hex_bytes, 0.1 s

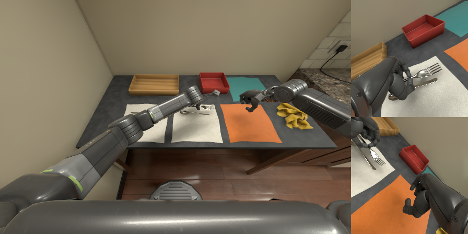R 377 480 432, 0 100 0, -26 0 97, 15, tips 17 26 106, 17 68 108, 7 44 74, -10 40 66, -22 39 59. L 138 538 486, 24 97 0, 0 0 -100, 0, tips 18 -36 107, 20 -52 108, 6 -45 63, -10 -43 56, -22 -41 51. Base. Head 0 53. Camera 593, 0 80 60, 100 0 0

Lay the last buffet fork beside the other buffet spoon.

800800800800800800D938008008008008008008008008008008008008008008007E77FC831800800800FE6800800800800800800800800800800800800800800800800800800800800
